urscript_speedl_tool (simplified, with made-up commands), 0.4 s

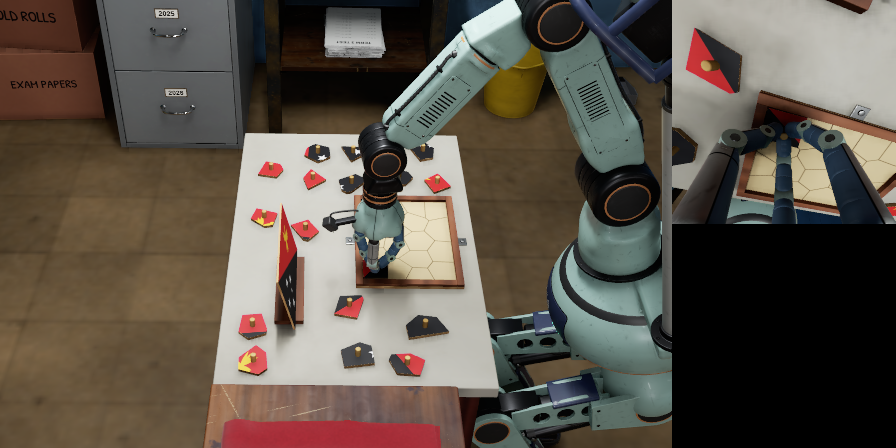R 89 1151 1214, 0 100 0, 22 0 98, 4, tips 0 -10 146, 9 5 146, -8 5 146. Base. Camera 1178, 1 66 75, 100 -1 0

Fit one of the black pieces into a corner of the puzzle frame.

speedl(in_tool([0.000, 0.000, 0.004, 0.00, 0.00, 0.00]), a=5)
rq_move(243)
set_thumb([0.000, -0.037, 0.016])
set_index([0.044, 0.025, 0.026])
set_middle([-0.044, 0.023, 0.025])
set_base([0.000, 0.000, 0.000])
